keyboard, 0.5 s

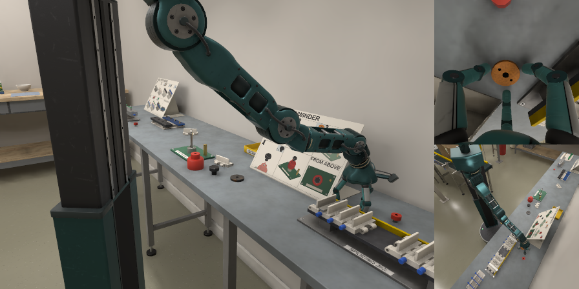R 444 493 904, 0 100 0, -84 -1 -53, 65, tips 0 -41 153, 35 20 152, -35 20 152. Base. Camera 517, 0 30 95, 100 0 0

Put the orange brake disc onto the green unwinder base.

> f8 s1 x3 thumb 0 5 0 index -4 -2 0 middle 5 -3 0
